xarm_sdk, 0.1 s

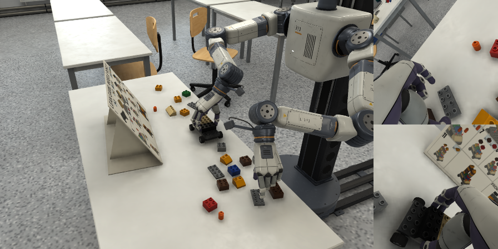R 606 47 811, 1 -1 -100, 100 0 1, 58, tips 15 7 124, 24 81 125, 7 81 124, -10 42 56, -22 42 51. L 616 419 808, 0 -1 -100, -38 -93 1, 44, tips 15 -6 120, 15 -87 121, 6 -44 74, -10 -40 66, -22 -39 60. Base. Camera 1066 959 1455, -32 -78 -53, -92 39 -2
right.set_servo_cartesian([605.8, 47.0, 810.6, 179.2, 0.3, 89.8])
right.set_gripper_position(517)
right.move_thumb(14.7, 7.3, 124.4)
right.move_index(24.2, 80.8, 125.2)
right.move_middle(6.7, 80.7, 124.2)
right.move_ring(-10.0, 42.4, 55.9)
right.move_little(-21.8, 41.5, 50.7)
left.set_servo_cartesian([615.9, 419.0, 807.6, 179.6, 0.0, -22.2])
left.set_gripper_position(388)
left.move_thumb(15.2, -6.5, 119.7)
left.move_index(15.1, -86.9, 121.1)
left.move_middle(6.2, -43.7, 74.2)
left.move_ring(-10.0, -40.0, 66.1)
left.move_little(-21.6, -39.1, 59.6)
base.move(0.0, 0.0, 0.0)

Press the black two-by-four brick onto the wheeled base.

right.set_servo_cartesian([605.6, 45.9, 810.3, 179.3, 0.4, 89.8])
right.set_gripper_position(553)
right.move_thumb(14.7, 4.3, 124.4)
right.move_index(24.2, 83.8, 125.1)
right.move_middle(6.7, 83.7, 124.2)
right.move_ring(-10.1, 42.6, 55.8)
right.move_little(-21.1, 40.7, 51.4)
left.set_servo_cartesian([615.8, 419.0, 808.3, 179.6, 0.0, -22.2])
left.set_gripper_position(385)
left.move_thumb(15.2, -6.4, 119.7)
left.move_middle(6.4, -43.8, 74.0)
left.move_ring(-10.3, -40.1, 66.5)
left.move_little(-21.4, -39.2, 59.5)
base.move(-0.2, 0.0, 0.0)
